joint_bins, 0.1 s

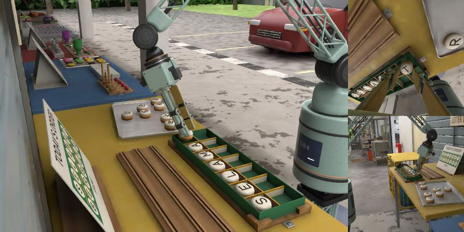R joints 10 39 99 16 64 25, 711 -43 75, -30 30 -91, -71 -71 0, 48. Torso joints 24. Camera 1198 912 532, -39 -85 -36, -91 42 -1

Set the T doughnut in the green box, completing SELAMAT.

128 129 129 128 126 127 69 128
